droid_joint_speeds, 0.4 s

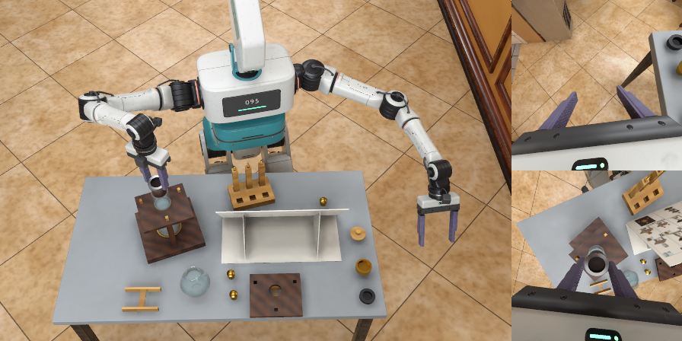R joints 140 67 -110 104 -64 110 -102, 374 -360 308, 0 1 -100, 65 76 1, 57. L joints 76 58 -77 54 -91 57 -11, 650 534 71, 50 -4 -86, -7 -100 0, 96. Torso joints 248. Base. Camera 1440 -228 1655, -61 11 -79, 20 98 -2

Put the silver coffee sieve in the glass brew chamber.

[-0.03, 0.03, -0.01, 0.05, -0.03, -0.04, 0.01, 0.63, 0.00, 0.00, 0.00, 0.00, 0.00, 0.00, 0.00, 0.25, 0.000, 0.000, 0.000, 0.000]
